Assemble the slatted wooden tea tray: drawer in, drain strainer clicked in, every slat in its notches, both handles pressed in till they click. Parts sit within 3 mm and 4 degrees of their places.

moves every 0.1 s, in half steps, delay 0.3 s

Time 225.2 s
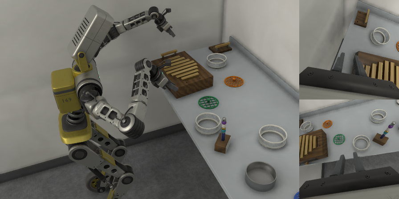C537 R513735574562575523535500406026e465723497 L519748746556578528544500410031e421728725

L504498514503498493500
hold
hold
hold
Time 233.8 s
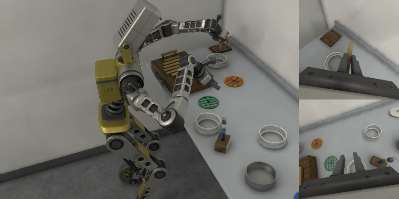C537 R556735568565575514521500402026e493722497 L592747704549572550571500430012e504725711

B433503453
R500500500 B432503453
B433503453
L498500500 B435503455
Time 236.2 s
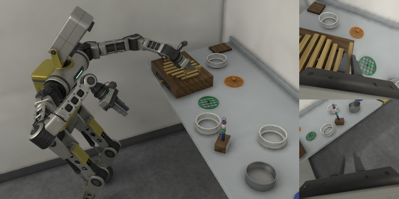C537 R457734534566575489484500401026e376722490 L542758647563572529541500409012e461731685

L498500500
hold
L500502500
L500506500
L500510500
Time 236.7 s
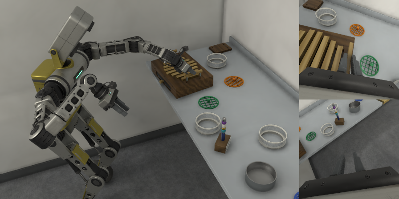C537 R457734534566574489484500401026e376722490 L542762646564572528541500409012e461732686

L500512500
L500512500
L500512500
L500514500
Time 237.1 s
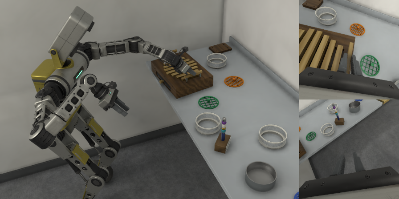C537 R456734534566575489484500401026e376722490 L542764646564572528541500409012e461733686

L500510500
hold
hold
L500512502
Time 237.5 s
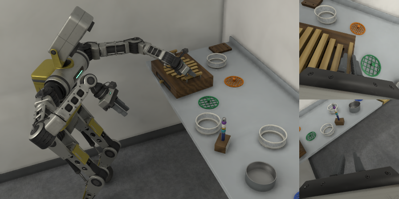C537 R456734534566574489484500401026e376722490 L542766646564571528541500409012e461734686

L502518502
L502524502
L504530501
hold
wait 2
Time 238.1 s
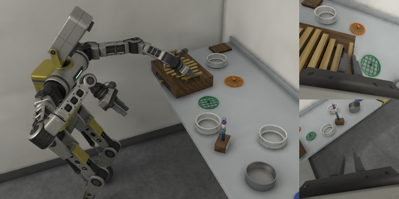C537 R456734534566574489484500401026e376722490 L542766646565571529541499409012e461734686

L505536503
L505542503
hold
hold
L509546505
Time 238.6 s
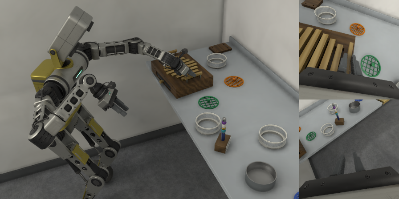C537 R456734534566574489484500401026e376722490 L542766646565570529541499409012e461735686

L513550506
hold
L513548506
hold
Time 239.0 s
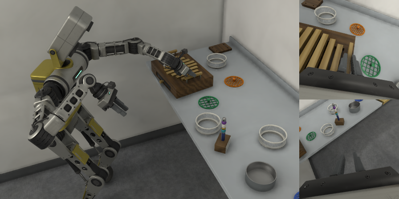C537 R455734534566574489484500401026e376722490 L542766646565570529541499409012e461735686

hold
L507528503
L500510502
L500500500
L500496500
L500494500
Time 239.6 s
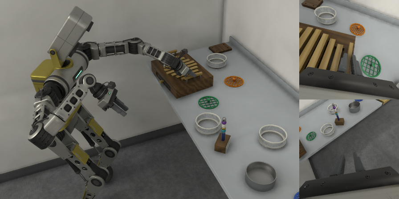C537 R457735534566575489484500401026e376722490 L542766647565570529541500409012e461735686

hold
hold
L500494500498500502510
L500494500498500500509
hold
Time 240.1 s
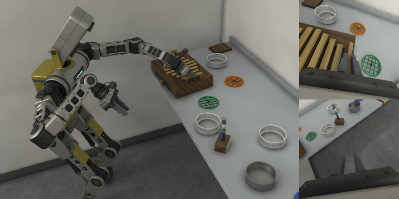C537 R457734534566575489484500401026e376722490 L542766647564571529541500409012e461734686

L498504500500500502500
L500496500
L500480500
L500462500
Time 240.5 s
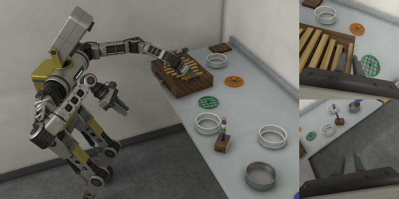C537 R457734534566574489484500401026e376722490 L542765647564572528541500409021e461734686

L500446500
L493434497500500500512
L480428491
L465438485500500500529
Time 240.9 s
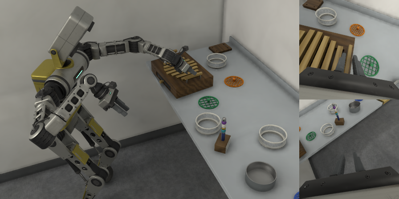C537 R457734534566575489484500401026e376722490 L542758647563572528541500409021e461730685

L455458480
L457474482500498500511
L468484486
L479492491
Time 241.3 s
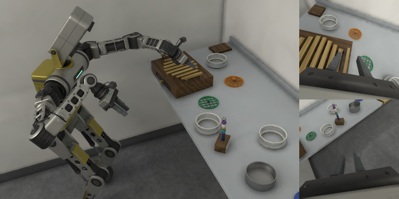C537 R456734534566574489484500401026e376722490 L537746644564572528540500409059e461725685

hold
hold
hold
L500500500
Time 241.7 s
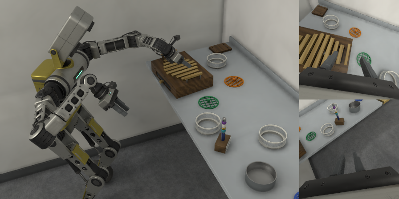C537 R456734534566575489484500401026e376722490 L531743641564572528541500409069e461724686

hold
L502500498
hold
hold
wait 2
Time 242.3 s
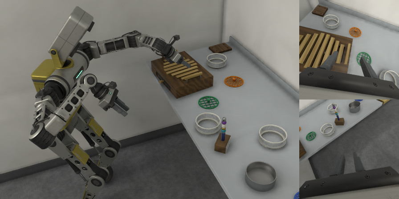C537 R456734534566574489484500401026e376722490 L531743641563572529541500409069e461724685

hold
hold
hold
hold
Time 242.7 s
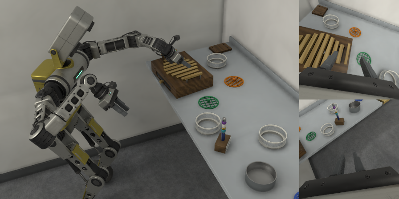C537 R456734534566574489484500401026e376722490 L531743641563572529541500409069e461724685

hold
hold
hold
hold
